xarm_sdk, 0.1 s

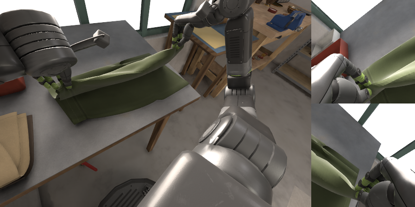R 390 -500 163, 8 0 -100, 99 -11 8, 0, tips 15 40 124, 22 51 126, 3 50 125, -12 47 122, -28 49 109. L 503 -124 102, 6 -1 -100, -99 8 -7, 0, tips 16 -37 124, 22 -51 126, 9 -51 126, -13 -48 121, -27 -49 109. Base. Head -48 45. Camera 162 -64 422, 29 -53 -80, -73 -67 17
right.set_servo_cartesian([390.0, -500.0, 163.1, 175.6, -0.2, 83.7])
right.set_gripper_position(0)
right.move_thumb(15.0, 39.7, 123.8)
right.move_index(21.6, 50.9, 125.8)
right.move_middle(2.9, 50.0, 124.6)
right.move_ring(-12.0, 46.7, 121.9)
right.move_little(-28.0, 49.1, 109.4)
left.set_servo_cartesian([503.4, -123.5, 102.2, -176.3, -0.1, -94.8])
left.set_gripper_position(0)
left.move_thumb(16.1, -36.7, 123.6)
left.move_index(22.0, -51.3, 125.9)
left.move_middle(8.6, -51.4, 125.7)
left.move_ring(-12.9, -47.6, 121.3)
left.move_little(-27.3, -49.2, 109.3)
base.move(0.0, 0.0, 0.0)
head.move(-48.3, 45.0)

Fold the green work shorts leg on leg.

right.set_servo_cartesian([367.0, -500.1, 130.7, 174.5, 0.0, 84.2])
right.move_thumb(21.3, 78.9, 100.8)
right.move_index(18.2, 25.7, 112.5)
right.move_middle(5.0, 39.6, 118.4)
right.move_little(-27.9, 49.6, 109.4)
left.set_servo_cartesian([491.2, -123.1, 88.1, -174.6, 0.4, -93.8])
left.move_thumb(20.8, -75.5, 102.6)
left.move_index(18.1, -26.5, 112.9)
left.move_middle(5.0, -39.0, 118.4)
left.move_ring(-12.8, -48.2, 121.2)
left.move_little(-27.2, -49.2, 109.3)
base.move(0.1, -0.2, 0.0)
